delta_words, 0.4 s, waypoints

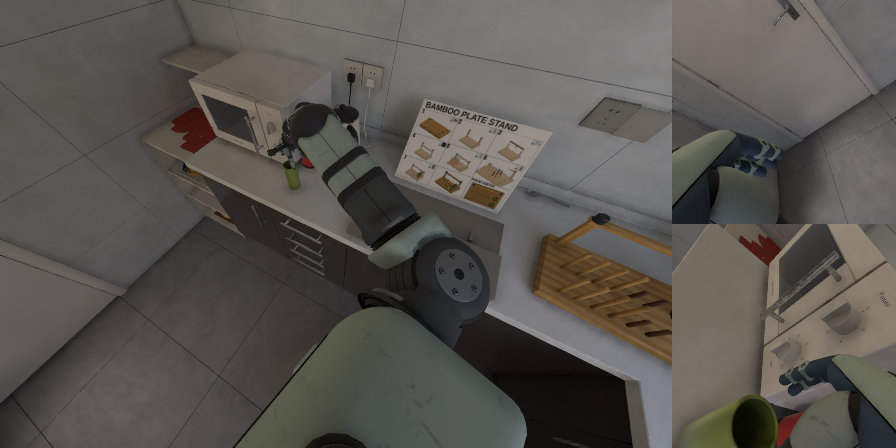R -174 562 658, 0 100 0, -48 1 88, 76, tips 12 -5 105, 20 84 106, 5 84 105, -8 34 55. L -570 347 -171, -1 100 0, 99 1 -12, 81, tips 13 10 103, 18 -89 104, 3 -89 105, -11 -90 102. Base. Head -48 56. Camera 1501, 0 83 55, 100 0 0

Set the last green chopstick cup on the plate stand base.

R down 32 away 2 cw 1 close 9t500506500i500496500m500495500r500500499 L away 1 tipaway 0 B500500501 E501500
